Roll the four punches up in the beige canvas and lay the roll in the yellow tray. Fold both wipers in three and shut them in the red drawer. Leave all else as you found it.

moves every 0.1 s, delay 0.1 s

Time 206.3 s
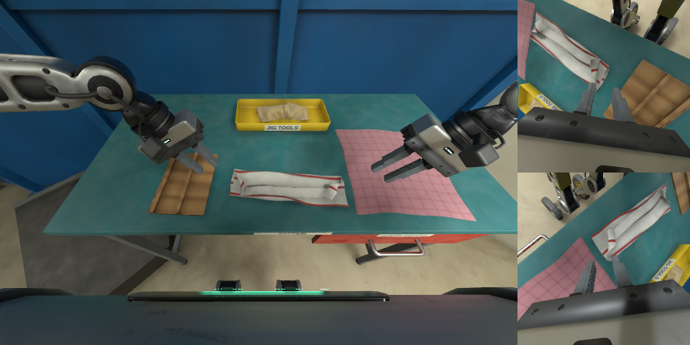C556 R568584304455589504420457541031e628530239 L469584310543590500411542480030e383519278 E500555

R478515500497508487500 L519514498499496512500
R479514499497509487503 L518513498499496512500
R479513499496508488500e489491538 L518513497499496512500e537489528
R480513499496508488504 L518513498499496511505e540491526
R480512500497509487500 L518513498499496511500e539493523
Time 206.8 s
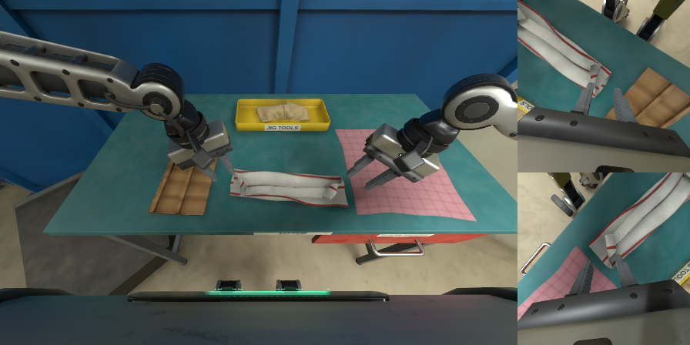C556 R557591303475597502419478554041e625528255 L478591308523597500406522473035e400513292 E500555

R480514498497509487500 L517514497499496512500
R484518499498508488500 L514518498500497512500
R489522500499507489500 L509522500500498511500
R494521500500504493500 L504521500
R498518500 L501518500500499502500
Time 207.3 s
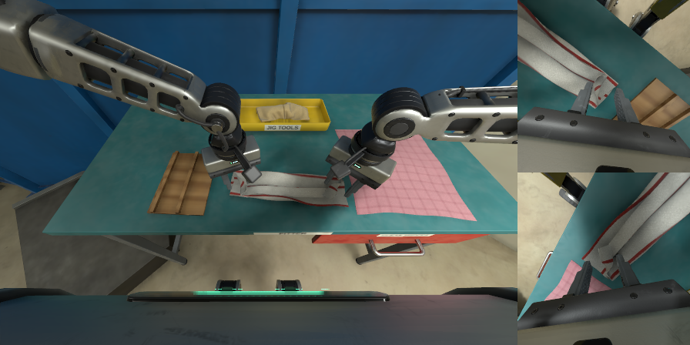C556 R548600303498600500425499567045e614526276 L486600307502600500406502467040e421513303 E500555

R500517500 L500516499
R500516500 L501514500
R500510500 L500509500
hold
hold
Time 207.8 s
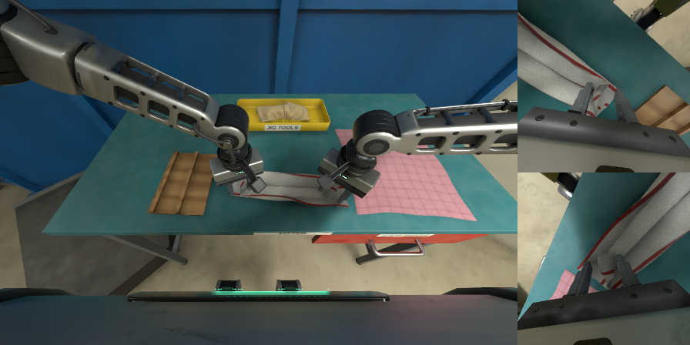C556 R548608303500600500426500567045e612530279 L487608307500600500406500466040e424517304 E500555

hold
hold
hold
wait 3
R501501499 L499501500500500500497
R502502499500500500493 L499501500500500500490
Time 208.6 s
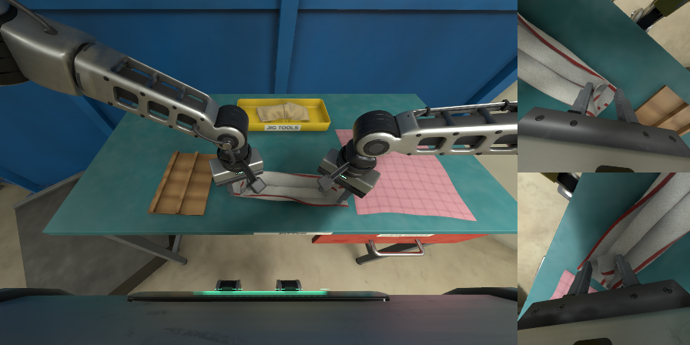C556 R548608303500600500426500567045e612530279 L487608307500600500406500466038e424517304 E500555

R503502497 L498502499
R504501496500500500492 L497501499500500500494
R504500496 L497501498
R504500496500500500490 L497500499500500500494
R505500496500500500490 L497500499
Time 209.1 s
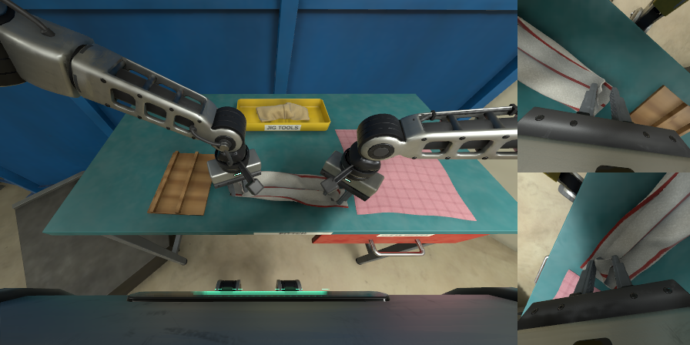C556 R549609302500600500426500567021e613530277 L485608307500600500406500466018e423518304 E500555

R505500496500500500493 L497500499500500500496
R504500497 L497500499
R503500498500500500493 L497500499500500500493
R502499498500500500493 L499500500
R502499499500500500505 L500500500500500500503
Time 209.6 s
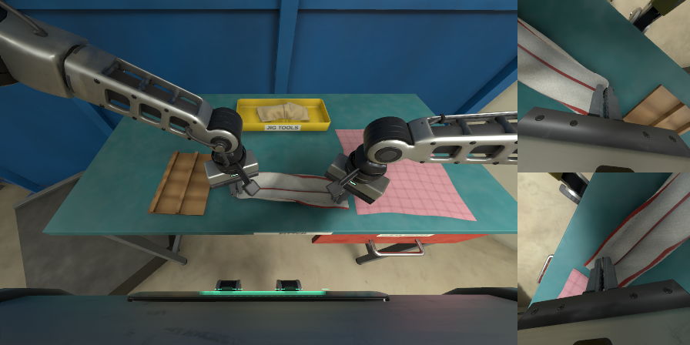C556 R551609300500600500426500567004e615530275 L484608306500600500406500466005e421517304 E500555

hold
R500500500500500500497
L500500500500500500495
hold
R500500500 L500500501
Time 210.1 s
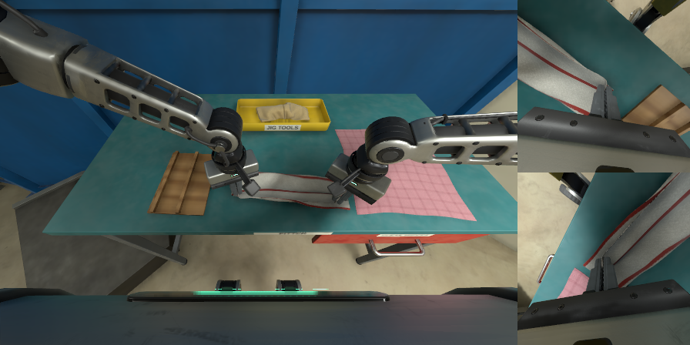C556 R552608300500600500426499567003e615530274 L484608306501600500406501466002e421517304 E500555

hold
L500500500
hold
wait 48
R501500499500493500500 L500500501500506500500
R501499498500485500500 L499500501500511500500
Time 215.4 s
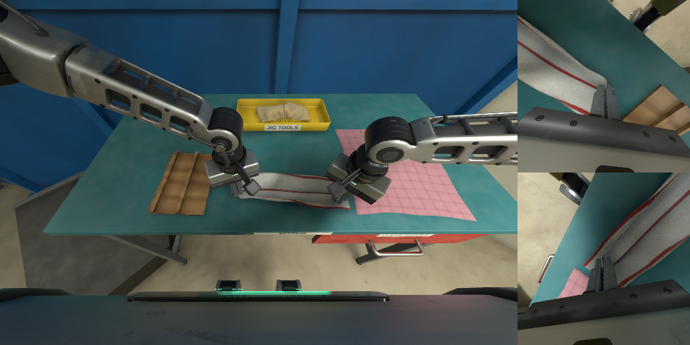C556 R552608300500600500425499566003e615530274 L484608306500600500406500467002e421517304 E500555

R501499497500481499500 L499499501500513500500
R500499497500481499500 L499499500500514500500e503497500
R500499497500481500500 L499499501500514501500
R501499497500481500500 L499499501500513501500
R501499497500482500500 L499499501500513500500
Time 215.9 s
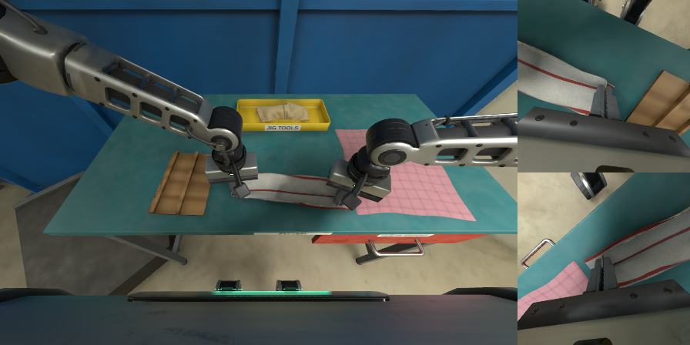C556 R552608298500600500407500537003e616530274 L484608307500600500400500491002e422517304 E500555

R501498498500483500511e500495500 L499499500500513500512e497500499
R501499498500489500500 L499500500500508500500
L500500500500503500500
R500500500
hold
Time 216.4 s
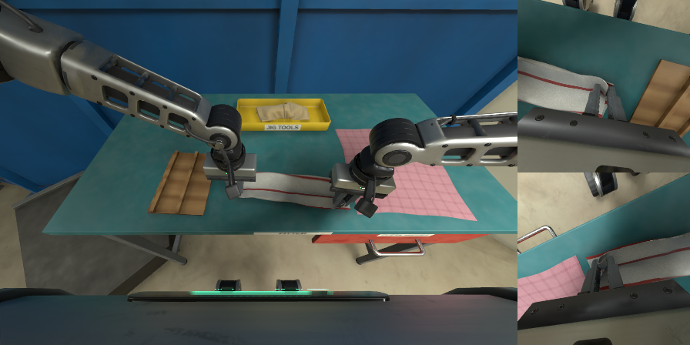C556 R552607297500600500402500518014e616528273 L484607307500600500400500506014e421517304 E500555

hold
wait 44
L499500500500500500503
R504501499 L496500500
R508501498500500500506 L492501500500500500503
R511502498 L489502501
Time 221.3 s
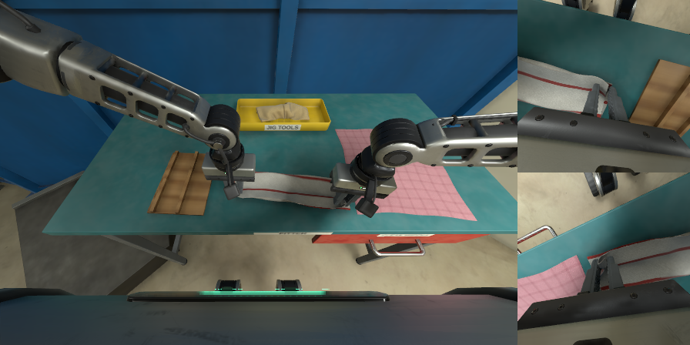C556 R553607297500600500402500518016e616528273 L483607307500600500400500506020e421516303 E500555

R512503498 L488503501
R512504498 L488504500
R512503498 L488504500
R513502498 L488503500
R514501498 L487501501
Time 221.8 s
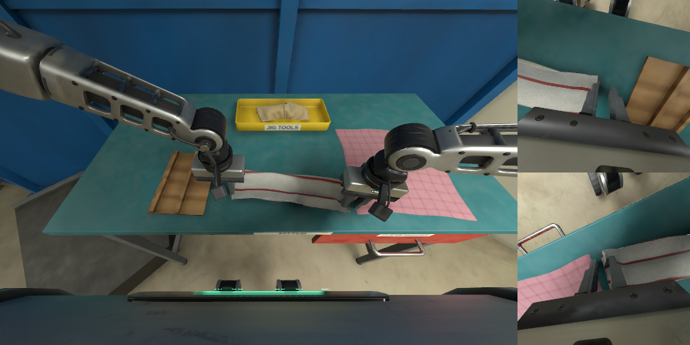C556 R560609296499600500402499518020e620529266 L476609307500600500400500506020e415517302 E500555

R514498498 L487499501
R513493498500500499504 L487494501500500500504
R510480498 L490480500e489484491
R507465500500501500508 L493464501500499500506
R505454504500506500500 L497453502500493500500
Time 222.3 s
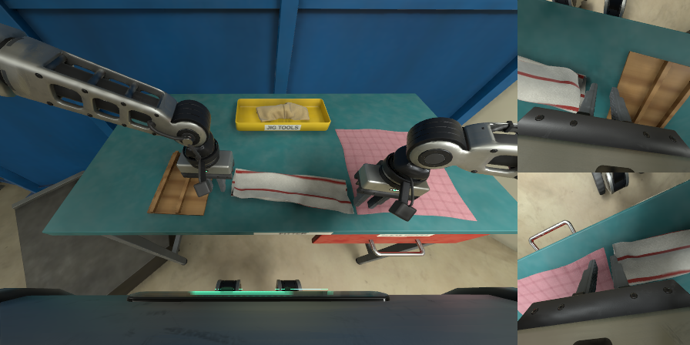C556 R566603295500600500402500518030e624529258 L470604308501600500400501506030e409514298 E500555

R504454506499512500500 L499452504500488500500
R502470505499509500500 L500469503500491501500
R501489502
hold
hold
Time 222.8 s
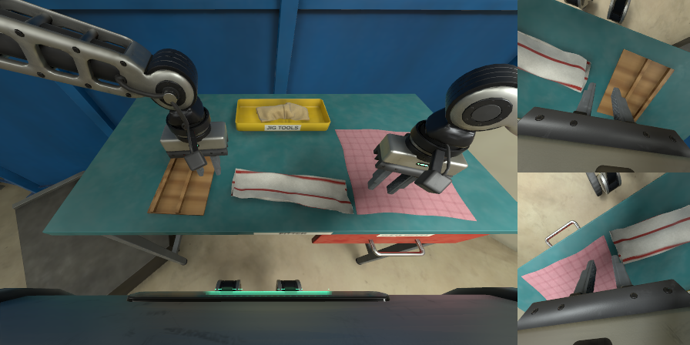C556 R567588297500600500404500529030e625525254 L470588309500600500400500494030e405505293 E500555

hold
B500500496
B500500490
B500500483
B500500476
L501500500 B500500470
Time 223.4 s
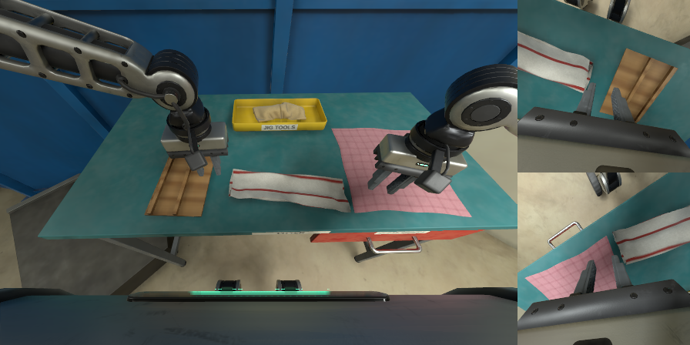C556 R567588297500600500404500529030e625525254 L470588309500600500400500494030e405505293 E500555

R500500500500501500500 B500500463
B500500457
B500500450
R501500499 B500500445
B500500440
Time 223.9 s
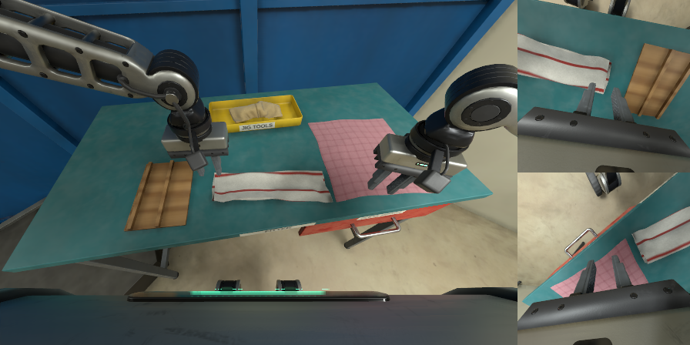C556 R567588297500600500405500530030e625525254 L470588309500600500400500494030e405505293 E500555

B500500435
B500500430
B500500426
L501500500 B500500423
B500500421
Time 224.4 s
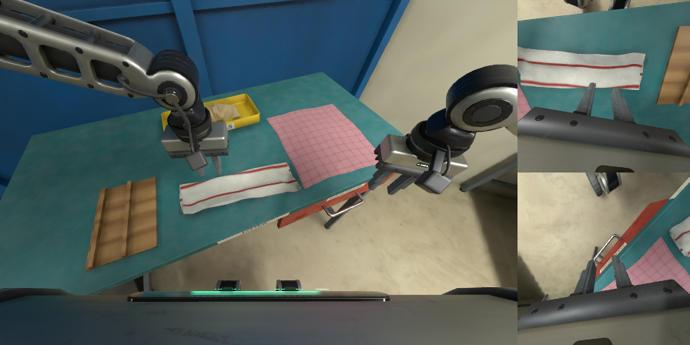C556 R568588296500600500405500530030e625525253 L470588309500600500400500494030e405505293 E500555

B500500418
B500500416
B500500414
B500500414
B500500414
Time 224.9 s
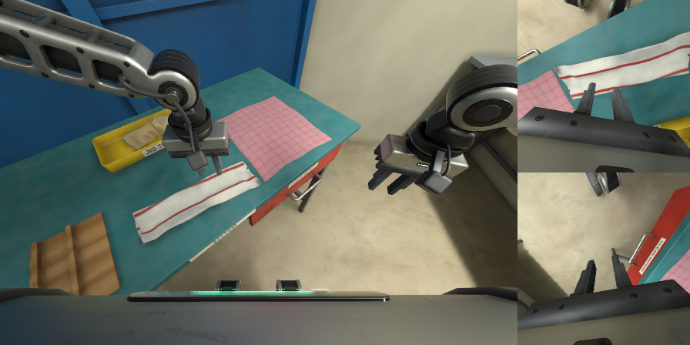C556 R568588296500600500405500530030e625525253 L470588309500600500400500494030e406505293 E500555

B500500415
B500500416
B500500417
B500500419
B500500422
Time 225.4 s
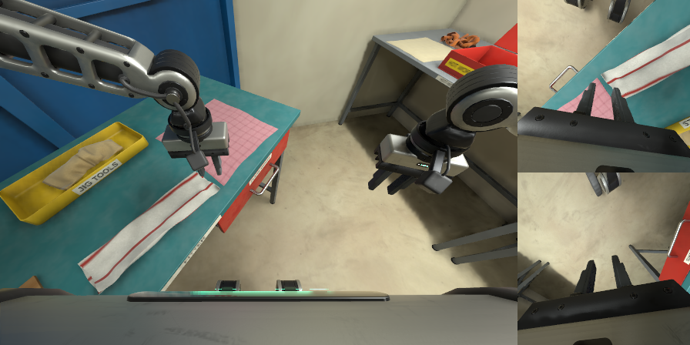C556 R568588296500600500405500530030e625525253 L470588309500600500400500494030e406505293 E500555

B500500426
B500500430
B500500434
B500500438
B500500443
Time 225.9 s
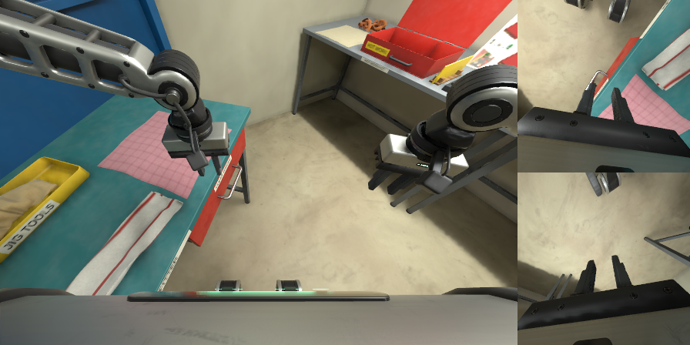C556 R568588296500600500405500530030e625525253 L470588309500600500400500494030e406505293 E500555

B500500449
L499499500 B500500455
B500500462
B500500468
R499500501 B500500475
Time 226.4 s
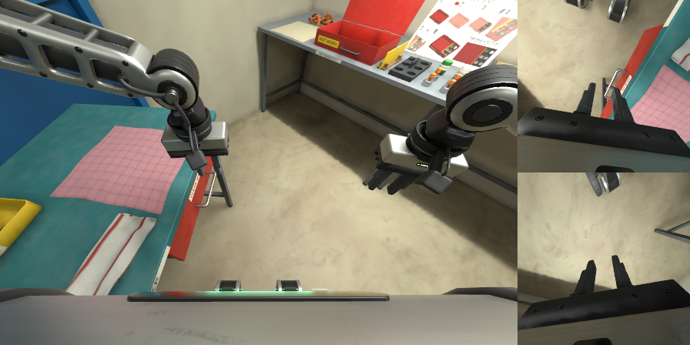C556 R568588296500600500405500530030e625525253 L470588309500600500400500494030e405505293 E500555

B500500481
B500500488
L499501500
B505500499
B515500501
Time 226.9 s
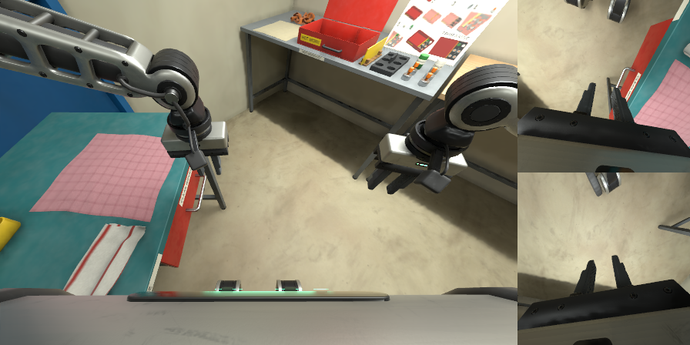C556 R567588297500600500405500530030e625525254 L470588309500600500400500494030e405505293 E500555

B526500500
B536500500
L500500501 B545500500
B552500500
B559500500
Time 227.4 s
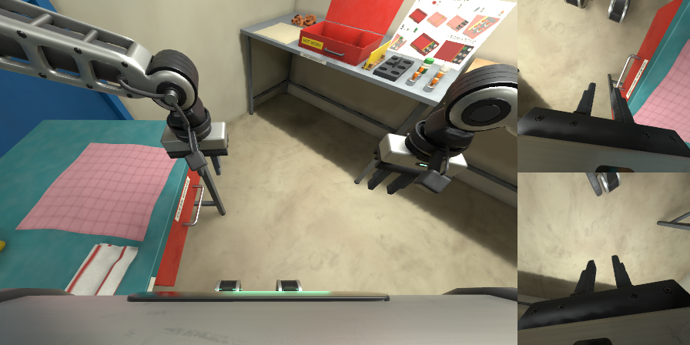C556 R567588297500600500405500530030e625525254 L470588309500600500400500494030e405505293 E500555

B564500499
B567500499
B568500500
B568500500
B567500500
